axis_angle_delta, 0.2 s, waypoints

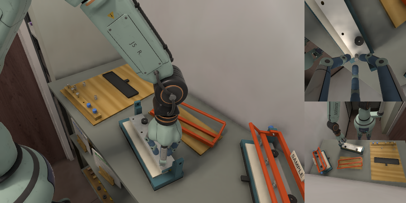R 371 -237 101, -1 -1 -100, 31 -95 0, 26, tips 0 -21 146, 18 10 147, -18 10 147. Base. Camera 97 -504 614, 50 59 -63, 77 -63 3

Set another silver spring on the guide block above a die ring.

position: 0.2 11.5 3.3; rotation: 0.64 0.75 -0.16 0.1; gripper: 2.6; thumb: 0.0 0.0 0.0; index: -0.1 0.0 0.0; middle: 0.0 0.0 0.0
base: 0.0 0.0 0.0
